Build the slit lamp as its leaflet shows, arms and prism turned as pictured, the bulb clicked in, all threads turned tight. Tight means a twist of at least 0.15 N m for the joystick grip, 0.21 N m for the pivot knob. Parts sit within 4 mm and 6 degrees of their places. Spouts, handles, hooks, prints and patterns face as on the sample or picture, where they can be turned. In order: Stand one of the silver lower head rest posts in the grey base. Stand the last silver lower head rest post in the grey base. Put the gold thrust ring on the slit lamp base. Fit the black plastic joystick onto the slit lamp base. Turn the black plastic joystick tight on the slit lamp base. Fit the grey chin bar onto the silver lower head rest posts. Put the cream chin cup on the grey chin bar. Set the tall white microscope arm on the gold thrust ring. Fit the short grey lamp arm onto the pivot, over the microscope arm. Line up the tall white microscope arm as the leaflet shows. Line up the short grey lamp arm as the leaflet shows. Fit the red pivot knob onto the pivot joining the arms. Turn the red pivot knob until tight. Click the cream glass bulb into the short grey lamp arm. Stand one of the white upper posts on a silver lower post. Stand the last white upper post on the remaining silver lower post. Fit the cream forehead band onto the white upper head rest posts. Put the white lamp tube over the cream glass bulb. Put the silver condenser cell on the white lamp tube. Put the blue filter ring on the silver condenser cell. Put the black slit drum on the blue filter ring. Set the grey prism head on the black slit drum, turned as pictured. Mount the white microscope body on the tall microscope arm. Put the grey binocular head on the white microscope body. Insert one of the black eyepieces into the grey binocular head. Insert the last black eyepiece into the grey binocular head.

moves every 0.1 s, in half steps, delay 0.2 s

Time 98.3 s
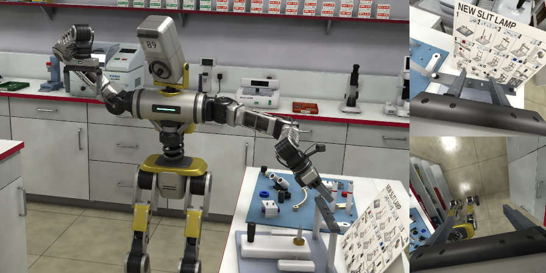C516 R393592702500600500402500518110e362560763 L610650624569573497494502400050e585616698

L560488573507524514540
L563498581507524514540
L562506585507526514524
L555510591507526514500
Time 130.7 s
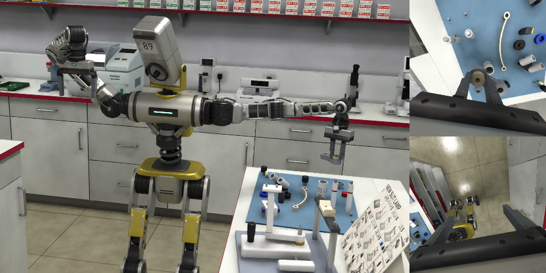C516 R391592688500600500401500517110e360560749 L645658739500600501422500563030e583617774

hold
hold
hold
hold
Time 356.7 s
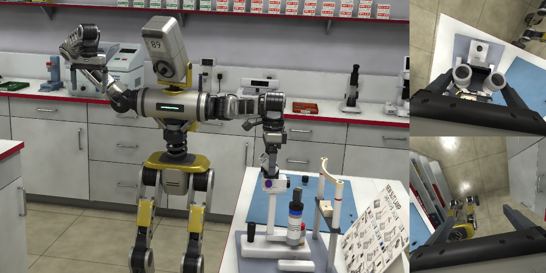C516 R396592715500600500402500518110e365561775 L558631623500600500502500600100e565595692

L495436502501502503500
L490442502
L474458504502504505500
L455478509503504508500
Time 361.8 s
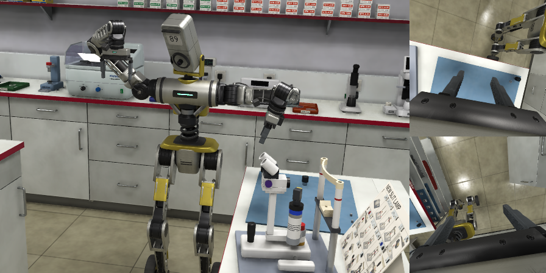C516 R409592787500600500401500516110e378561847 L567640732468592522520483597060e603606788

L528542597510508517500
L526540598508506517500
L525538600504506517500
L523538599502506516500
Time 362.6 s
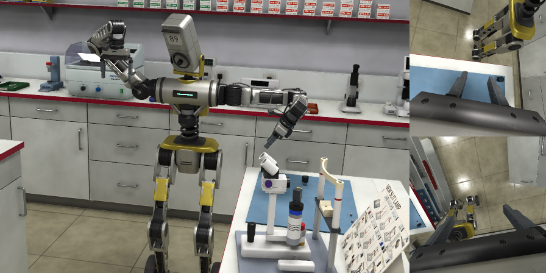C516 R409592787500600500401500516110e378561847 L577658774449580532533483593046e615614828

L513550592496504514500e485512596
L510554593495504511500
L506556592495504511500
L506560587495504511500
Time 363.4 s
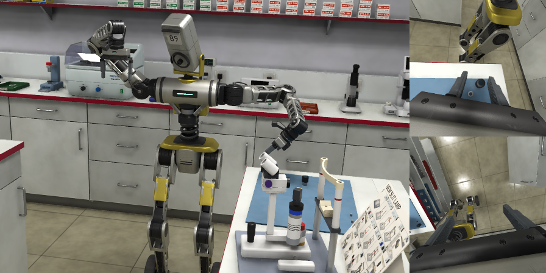C516 R409592787500600500401500516110e378561847 L581682812437572530540497591046e607617862

L501534509
L500516500
L501506498
hold
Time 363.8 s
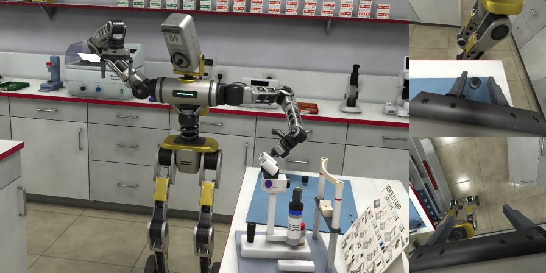C516 R410592787500600500401500516110e378561847 L581690815435571529541500591046e607618863

L500502500
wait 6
L499498497
hold
L500500500
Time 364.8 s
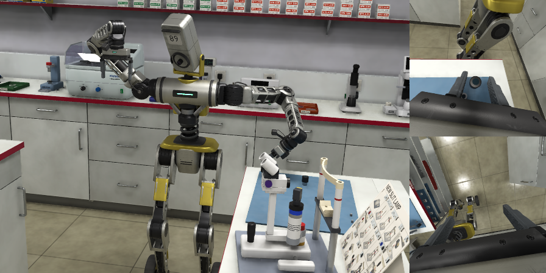C516 R409592787500600500401500516110e378561847 L581691815436571529541500591046e607618862

hold
L500502500
L500514500
L500526500
L500530500e502512494
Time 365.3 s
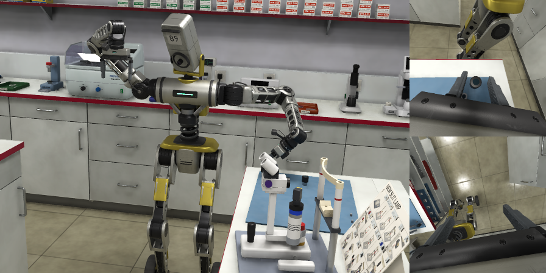C516 R409592787500600500401500516110e378561847 L581692815436571529541500591046e607619862

L500532500
L500532500
L500528500
L500518500
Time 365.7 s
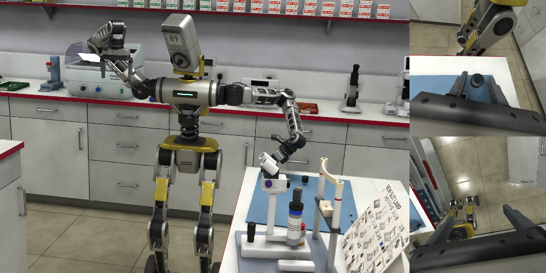C516 R409592787500600500401500516110e378561847 L581698815436571529541500591046e608621859

hold
hold
L500500500500498500460
L500500500500498500460
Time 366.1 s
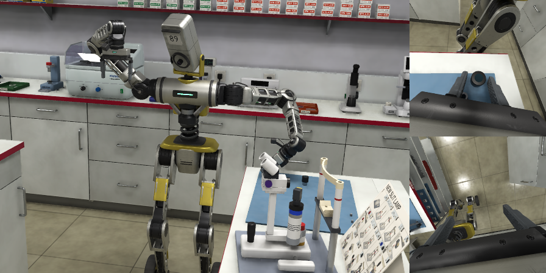C516 R409592787500600500401500516110e378561847 L581701815436571529541500591046e609622858

L500500500500500500460
hold
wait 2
L500486500
L500470500
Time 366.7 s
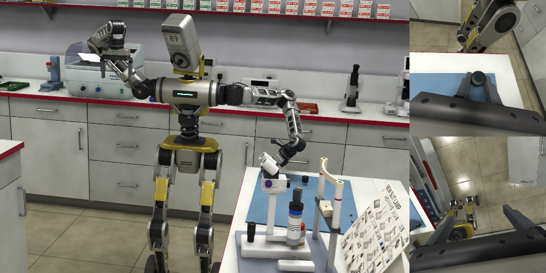C516 R409592787500600500401500516110e378561847 L581701815436571529541500591028e609622859

L500460500e491492520
L500458500500500500500
L500474500
L499490502
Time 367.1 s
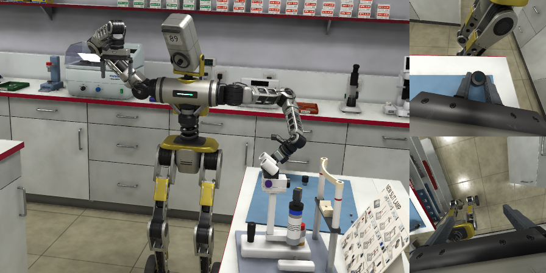C516 R409592787500600500401500516110e378561847 L581694815436571529541500591028e607620862

hold
L500500500
B501500500
B507500500
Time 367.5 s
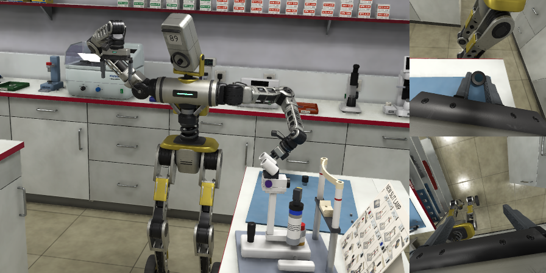C516 R409592787500600500401500516110e378561847 L581692815436571529541500591028e607619862

B519500499
B532500498
B544500498
B553500498
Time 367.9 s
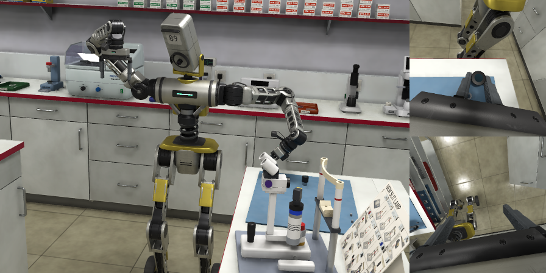C516 R408592780500600500401500517110e376561840 L580692808436571529541500591028e606619855

B560500498
B564500497
B564500497
B561500497
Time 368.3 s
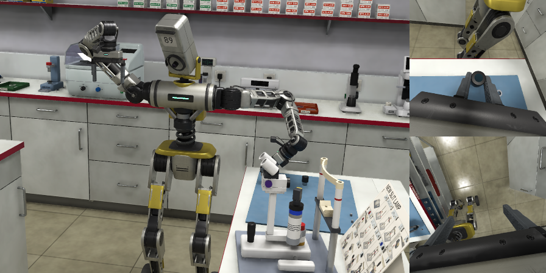C516 R404592756500600500402500517110e372561816 L575692783436571529542500591028e602619830

B555500498
B547500498
B537500499
B524500499
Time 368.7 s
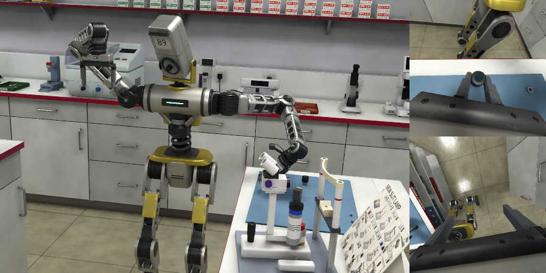C516 R399592732500600500402500518110e368561793 L571692758436571530542500591028e598619805

B511500499
hold
hold
hold
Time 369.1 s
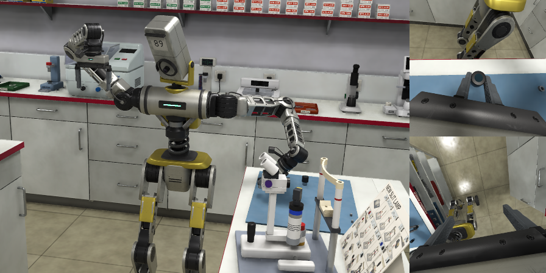C516 R398592726500600500402500518110e367561787 L569692751436571530543500590028e597619798

hold
hold
hold
L496486479500498500500
L491472455499494497500
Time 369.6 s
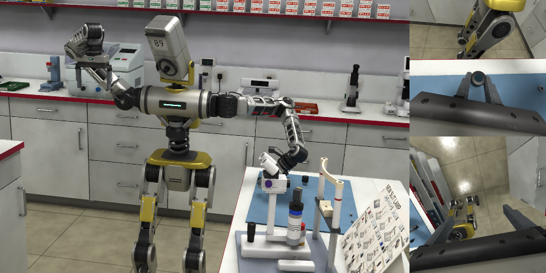C516 R398592727500600500402500518110e367561787 L570692752436571530543500591028e597619798

L483458432499490497500
L481450418500488496500e516504463
L479444411498488495500e517506451
L478442408498488495500e517504444
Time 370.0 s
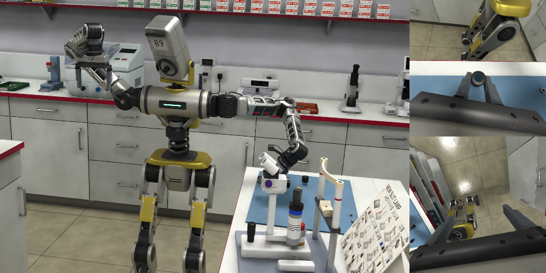C516 R398592726500600500402500518110e367561787 L567685741436572527538499593028e599619792

L477444405498486495500e517500440
L477448405497486492500e516494433
L476454403497488492500e514492428
L476458403498488490500
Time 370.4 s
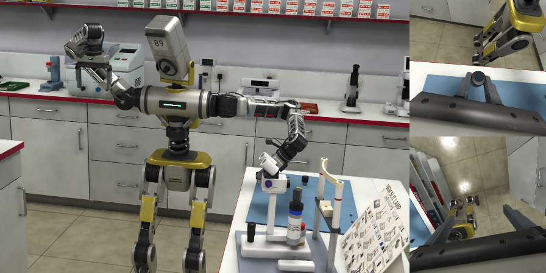C516 R398592726500600500402500518110e367561787 L562673721437575520529499596028e603619779

L474456402497486488500
L473454406497486488500
L474448408496486485500
L475444411496486483500
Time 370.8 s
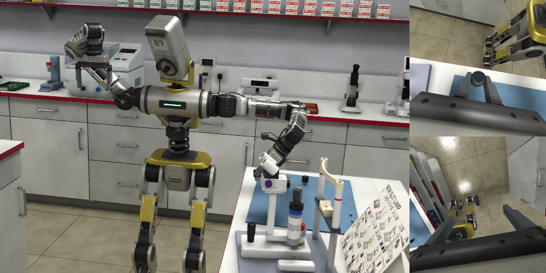C516 R398592726500600500402500518110e367561787 L557664700442581513520499598028e604616761

L477440412495488481500
L476440414493488480500
L478438414494486478500
L480438415493486475500
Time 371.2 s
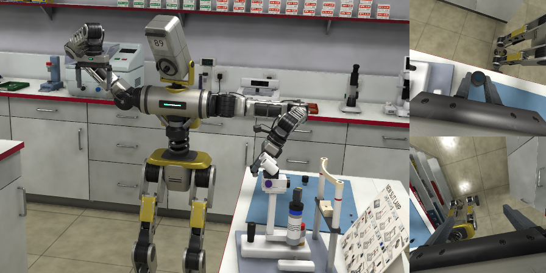C516 R398592726500600500402500518110e367561787 L552651681452588505511500599028e601611744

L481438413494486473500e457454418
L480438415492486473500
L481434413490484472500
L482436414491484470500
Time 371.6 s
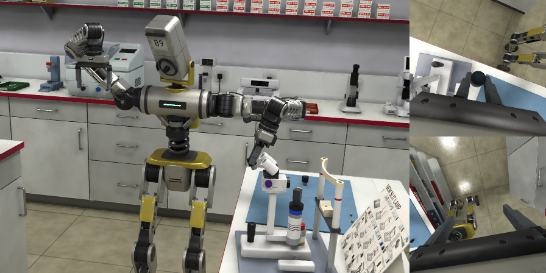C516 R398592726500600500402500518110e367561787 L547638663469595497500503600028e592602726

L485436413489486469500
L487440414489486469500
L492448423490488472500
L498460434491490476500
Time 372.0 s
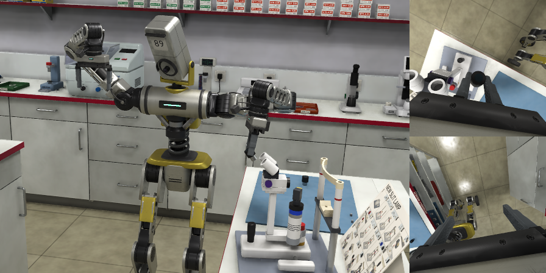C516 R398592726500600500402500518110e367561787 L543624644491599488491511599028e575591711

L510478450493492482500
L519494467495494487500
L519504482
L509506493
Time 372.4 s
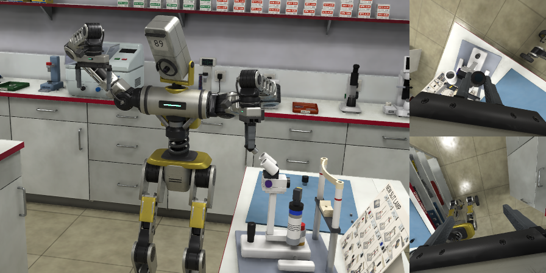C516 R398592726500600500402500518110e367561787 L544617632508598483485518597028e563586705

L504504500498500499500
L502502501
hold
hold
